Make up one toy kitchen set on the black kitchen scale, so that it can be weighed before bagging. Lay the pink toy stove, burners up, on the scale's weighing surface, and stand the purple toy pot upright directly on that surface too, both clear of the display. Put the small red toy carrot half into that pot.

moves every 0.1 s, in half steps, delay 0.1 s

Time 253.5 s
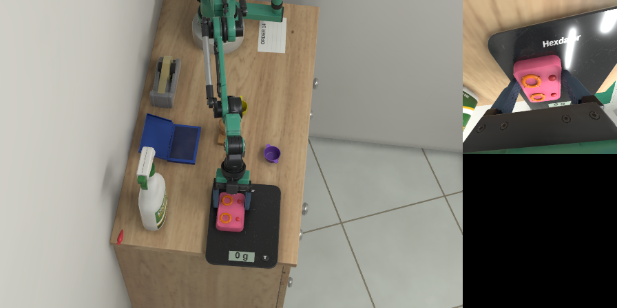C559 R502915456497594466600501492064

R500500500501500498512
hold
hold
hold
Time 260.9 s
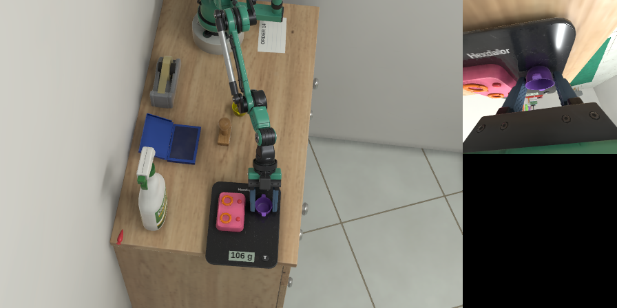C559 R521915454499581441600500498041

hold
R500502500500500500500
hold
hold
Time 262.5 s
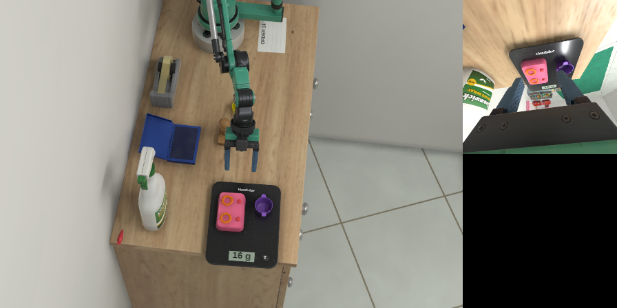C559 R505897474496589455600500493052

R433504575520512497500
R439508571518512498500
R446510563513512499500
R466506538507508498500
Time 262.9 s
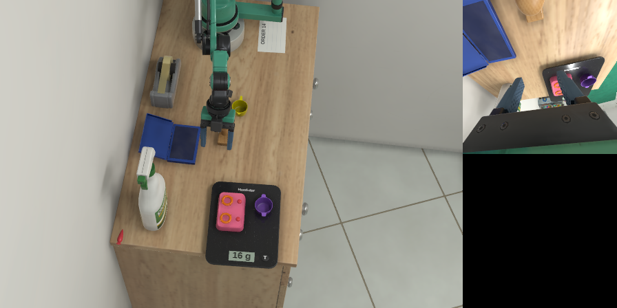C559 R491898490495594468599500485052

hold
R497502501
hold
R496500500
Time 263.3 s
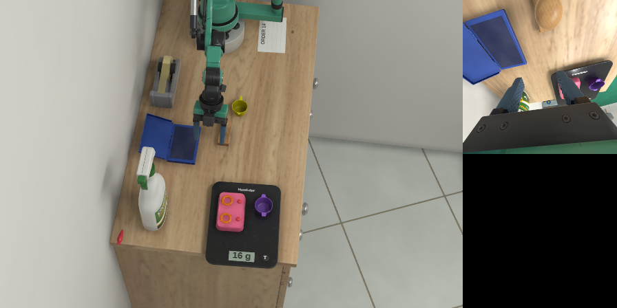C559 R488899493495595469598500482052

R467496507504496501500
R439492515506490500500
R424492518506484500500
R420496518506478500500
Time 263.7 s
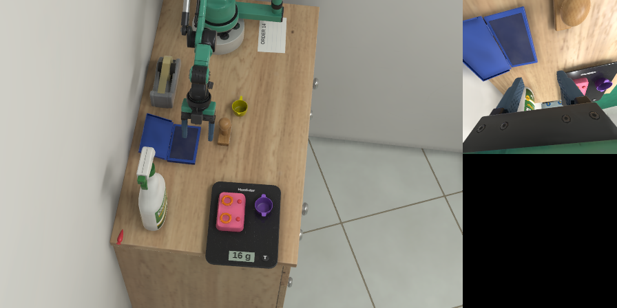C559 R479898495496596472599501488052

R423500517506474500500
R423504517504474500500
R420508518503480499500
R429508518503486499500
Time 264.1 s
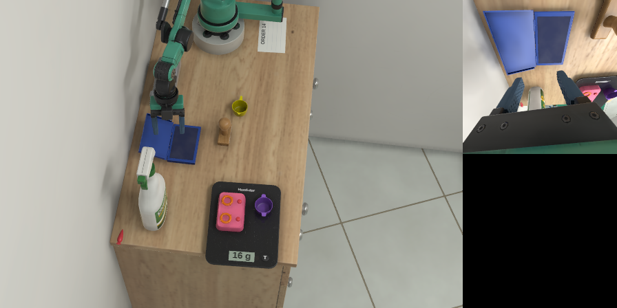C559 R462898499501597475600500506052

R457506511502492501500
R486502503
R498500499
R500500500500500500500
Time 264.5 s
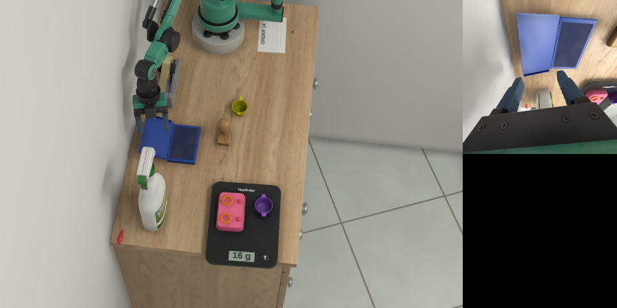C559 R454899501502597476599500511052

hold
R501500496497500501524
R502500479483502500500
R502500460470502501500
R504500456463504501500
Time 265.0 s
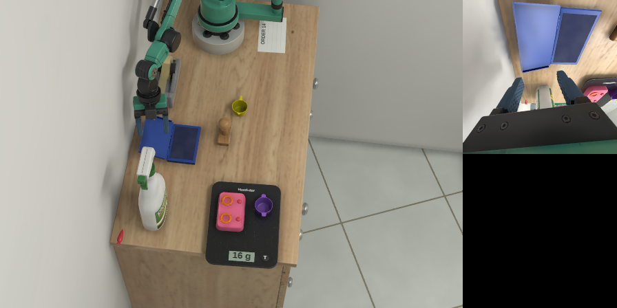C559 R454899497502595468599501510052

R504500461463506501500
R503500465463508501500
R503500465461508500500
R504500467463508501500
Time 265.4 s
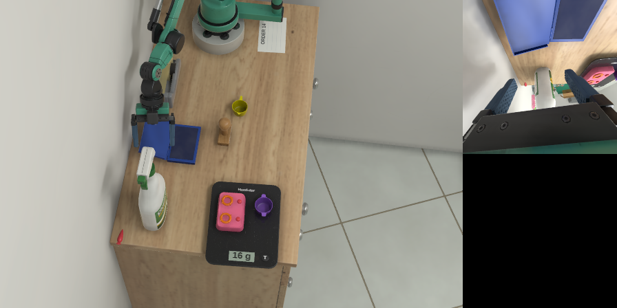C559 R455899489500582443600504505076

R503500469463508501500
R503502469463508501500
R503502469463510501500
R504502467464510499500
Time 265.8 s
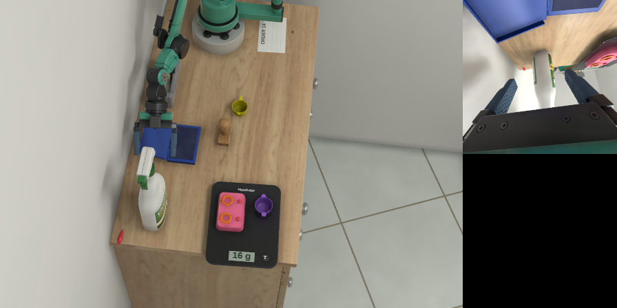C559 R456899482495563423600504497076

R505502465464510499500
R505504464464510499500
R506506462467508498500
R504504478479504498500
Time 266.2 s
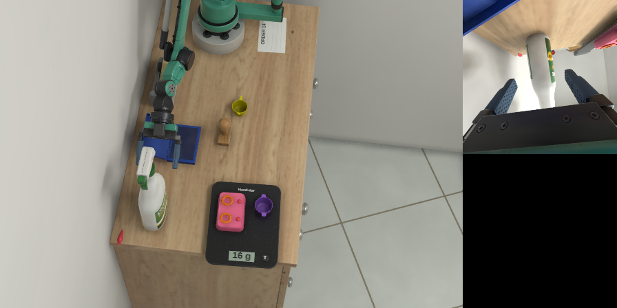C559 R457900474489540409599501489076

R503502493
hold
hold
R495502474
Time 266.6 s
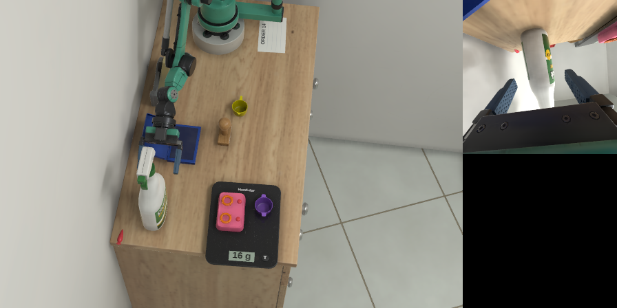C559 R458900472489534407599500488076

R490504447
R492504443500502500500
R492504450
R494504461
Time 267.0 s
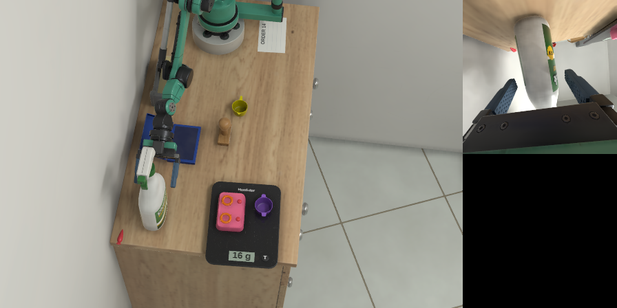C559 R456901462488534407599500487076

R496502471
R498500484
hold
hold
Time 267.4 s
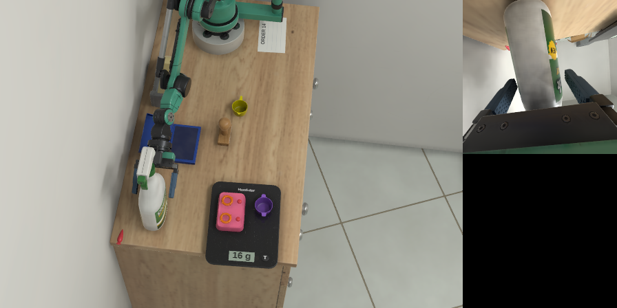C559 R455902456488534407599500487076

hold
R500500500500500500496
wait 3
R500500500500500500496
hold
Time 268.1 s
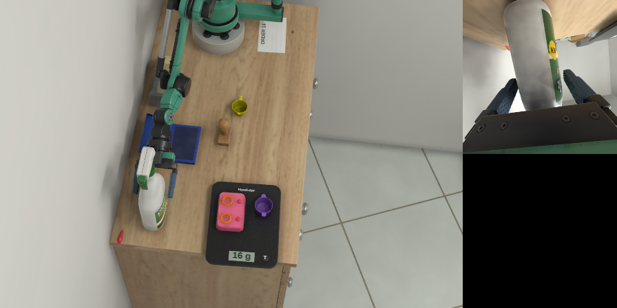C559 R455902457488534407599500487072

R500500500500500500496
hold
R500500500500500500496
hold
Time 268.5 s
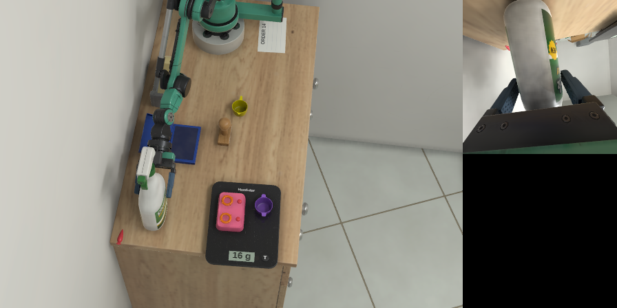C559 R455902457488534407599500487064

R500500500500500500496
hold
R499500502500500500496
hold
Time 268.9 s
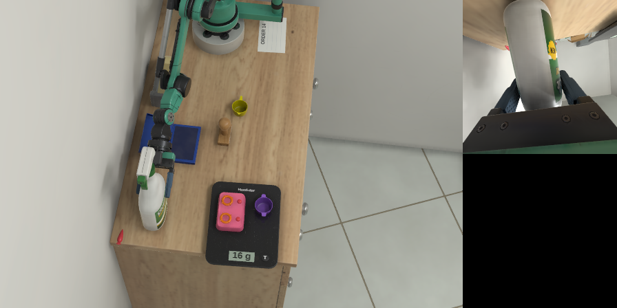C559 R456902457488534407599500487056

R504500500500500500496
R511500500
R524500499
R536500495
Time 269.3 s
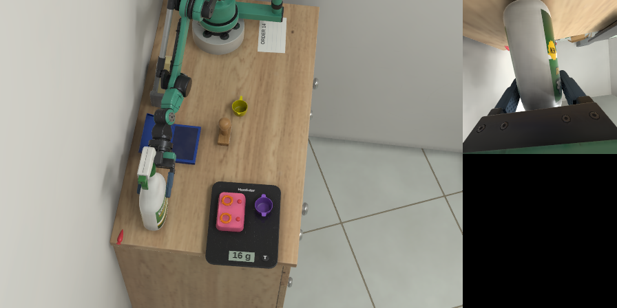C559 R456902457488534407599500487056

R546500492
R550500492
R552500492
R548500493
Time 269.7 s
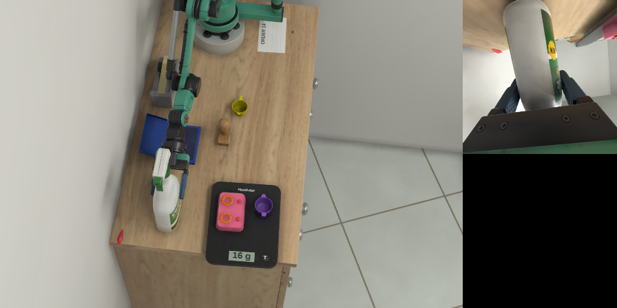C559 R466902455488534407599500487056

R539500494
R527502496
R518502498
hold
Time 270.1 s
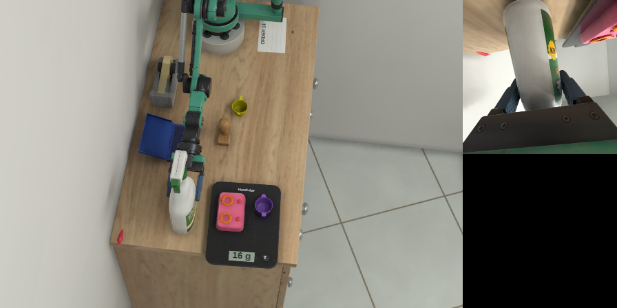C559 R474902454488534407599500487056

R503502499502500501500
hold
hold
R500502500
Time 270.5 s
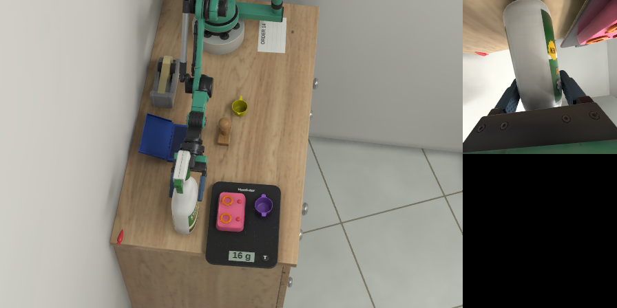C559 R475902454487534407599500487056

hold
hold
R500502500500498500520
hold
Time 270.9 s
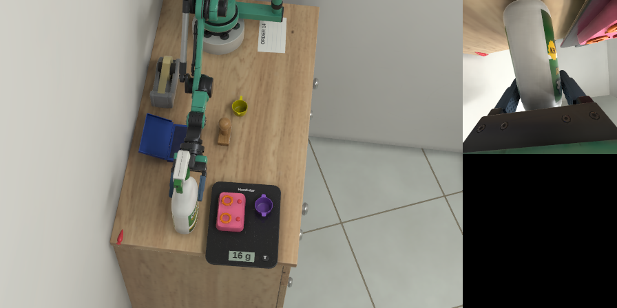C559 R475902454487534407599500487056

R500502500502500501500
hold
hold
hold
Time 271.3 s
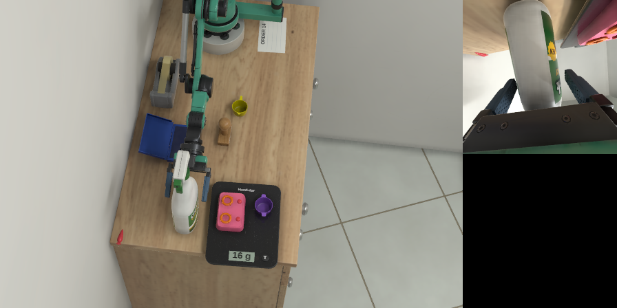C559 R475902454488534407599500487076

hold
hold
R505494532
R509488566
R511488571502496507500
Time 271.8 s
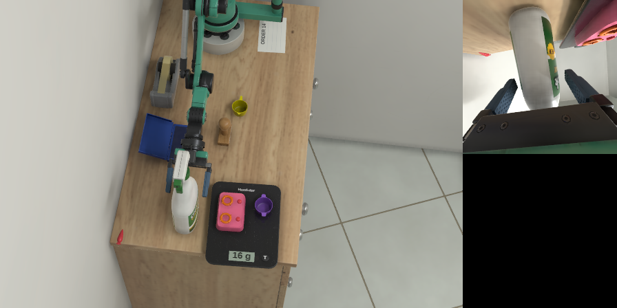C559 R475901459488534407599500487076

R510490564504494517500
R508492546507490526500
R508494529507488531500
R510494519507486533500
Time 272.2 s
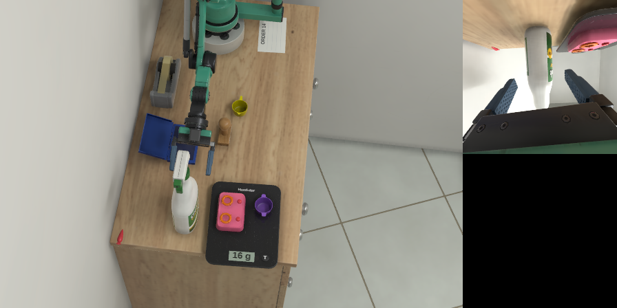C559 R477899471488536407599515493076

R511494517507486533500
R509494516509486533500
R509496514509486533500
R510496512507486533500
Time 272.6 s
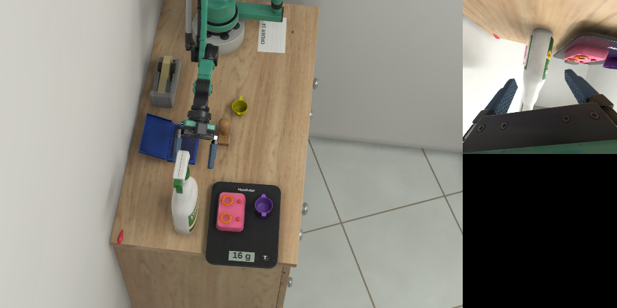C559 R479898475488538408592540505076

R511494511507486533500
R511494511507484533500
R511496511507484533500
R511496511507484533500
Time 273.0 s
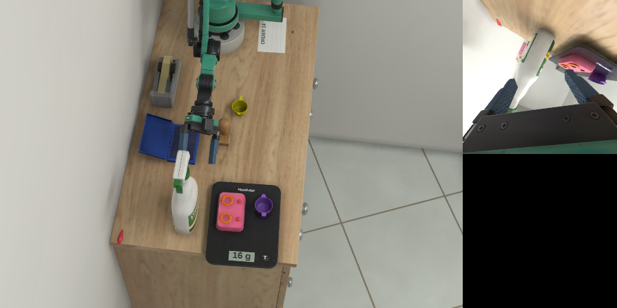C559 R482896478489539409578560517076

R512494509507484533500
R512494507507484531500
R512496507507484531500
R514498508507484533500
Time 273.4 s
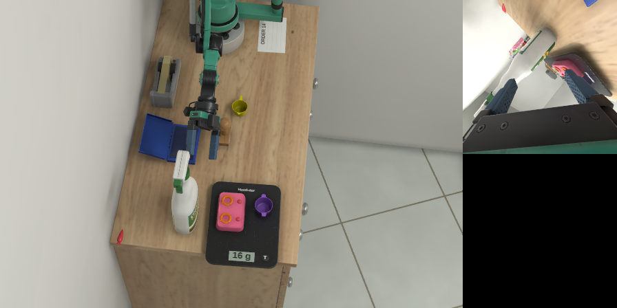C559 R484895479491542410558576529076

R515498506505484532500
R514498503505482532500
R513500501507482531500
R513502499507482531500
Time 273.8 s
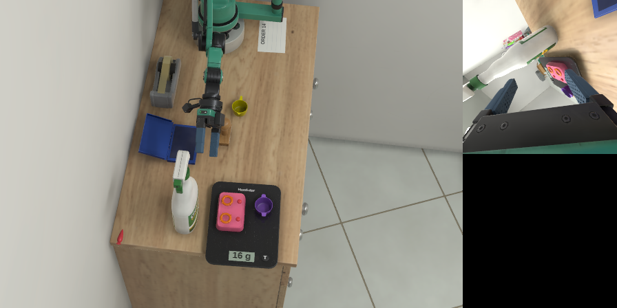C559 R487895481492543410533586538076

R514502497505482532500
R514504497505484532500
R512504496505484532500
R513504494506482530500
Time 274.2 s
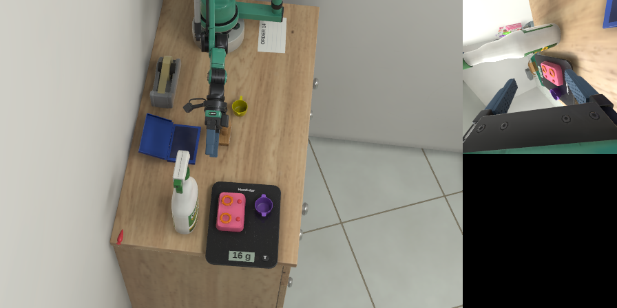C559 R490896480493545411506589544076

R511506494506482530500
R511506494505482532500
R512506492505482532500
R510506491505482532500
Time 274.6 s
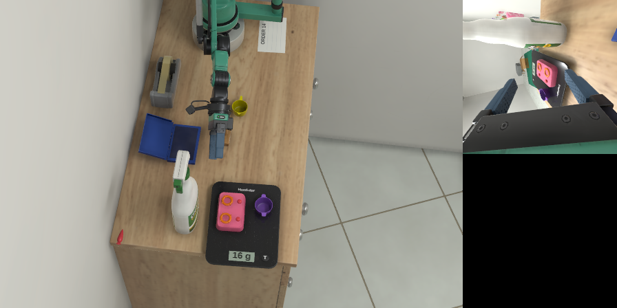C559 R493897479494546412479586547076

R508506490505482532500
R508506490505482532500
R510508491505484532500
R510508491505484532500
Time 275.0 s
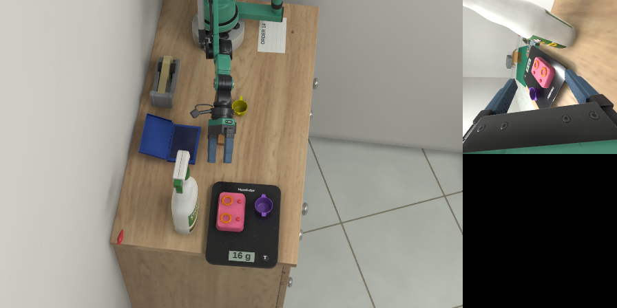C559 R495898477494548412453576545076

R510508491506482530500
R508508490506482530500
R509508488505482532500
R509508488505482532500
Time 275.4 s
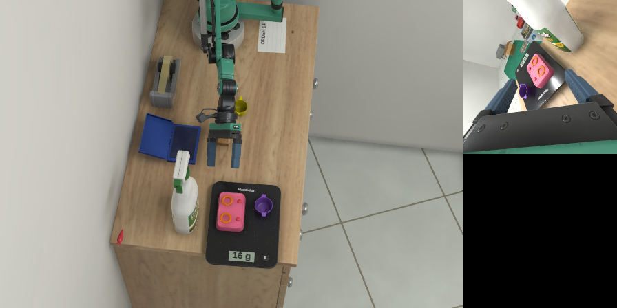C559 R497900474494550413430560539076

R507508488504482529500
R507508488503482531500
R509508488505482532500
R509508487505482532500
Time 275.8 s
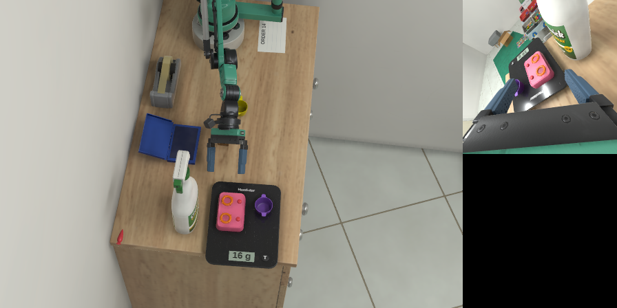C559 R499902472494551414413540530076

R509510487505482532500
R509510487506482530500
R510510485506480530500
R511512483504480529500
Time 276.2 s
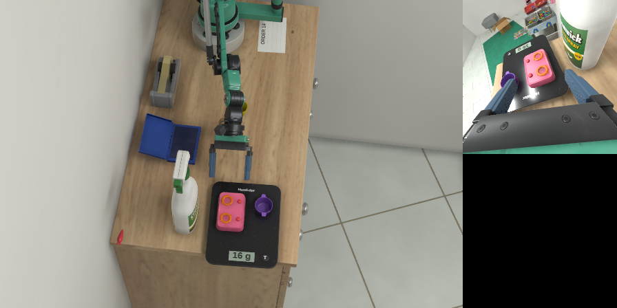C559 R501904469493552415403517518076

R510512485504482529500
R505508491502490518500
hold
R500500500
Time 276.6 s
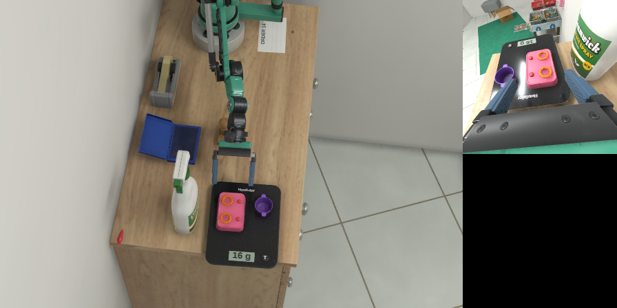C559 R503906466494553415400500508076

hold
R501502498
R499518485497500501500
R498536471495500502500
R497540473496500500500
R496532481
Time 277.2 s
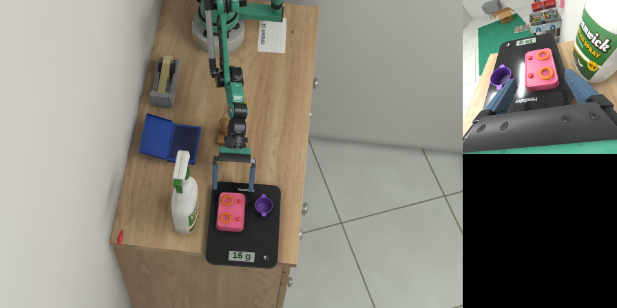C559 R503910463493551414400500508076

R498518489
hold
hold
hold
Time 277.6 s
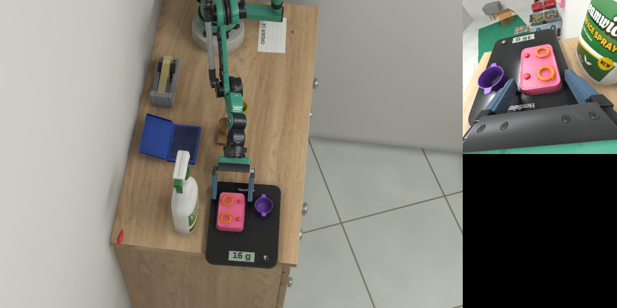C559 R502914460493550414400500508076

R500500500500500500496
hold
R500500500500500500496
R500500500500500500496
R500500500500500500496
R500500500500500500496
